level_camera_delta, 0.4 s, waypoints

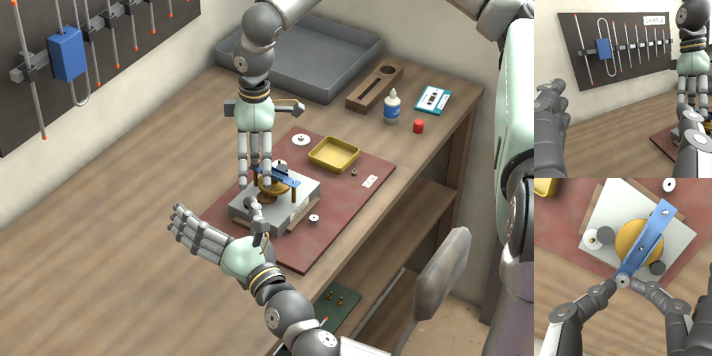R -38 1125 1373, -1 100 -1, 1 -1 -100, 14, tips 0 -17 145, 23 98 133, 0 15 146, -23 96 135. L -98 1025 1099, -51 -14 85, 81 24 53, 126, tips 0 76 145, 23 -74 147, 0 -74 147, -23 -74 147. Base. Camera 1249, -1 65 76, 100 1 0

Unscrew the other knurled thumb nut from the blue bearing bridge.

R501504500500465500486t500503500i500505496m500495500r500507494 L500500500 B500500500
